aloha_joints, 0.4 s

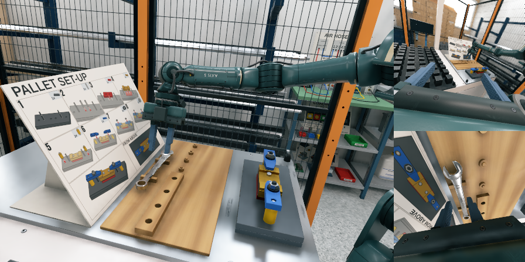R joints 54 60 -43 56 -96 82 118, 527 -520 67, 21 24 -95, -75 66 0, 35. L joints 18 35 22 103 -66 89 -47, 439 278 287, 31 -95 -7, -95 -31 3, 110. Torso joints 476. Base. Camera 751 78 376, -46 -81 -37, -88 46 8
[0.310, 0.603, 0.387, 1.803, -1.147, 1.551, -0.827, 1.00, 0.935, 1.045, -0.754, 0.971, -1.678, 1.437, 2.067, 0.32, 0.476, 0.000, 0.000, 0.000]

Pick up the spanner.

[0.310, 0.603, 0.387, 1.803, -1.147, 1.550, -0.826, 1.00, 0.917, 1.044, -0.753, 0.971, -1.673, 1.421, 2.063, 0.32, 0.476, 0.000, 0.000, 0.000]
